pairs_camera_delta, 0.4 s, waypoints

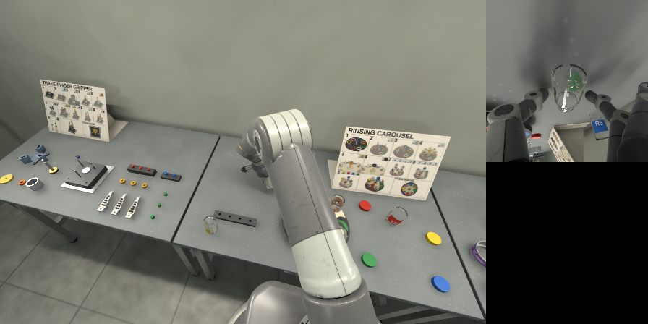R 145 75 1032, 43 47 77, -1 -85 53, 68, tips 0 -46 176, 30 124 158, 0 45 178, -30 123 158. Base. Camera 855, 0 -67 -75

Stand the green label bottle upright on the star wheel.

position x=+14 y=-2 z=-2 rotation rx=+0.1 ry=-22.4 rz=+14.9 grip=+1 thumb thumb_x=+0 thumb_y=-1 thumb_z=+0 index index_x=+0 index_y=+1 index_z=-1 middle middle_x=+0 middle_y=+0 middle_z=+0 ring ring_x=+0 ring_y=+1 ring_z=-1 | base forward=+0 left=+0 turn_left=+0.0
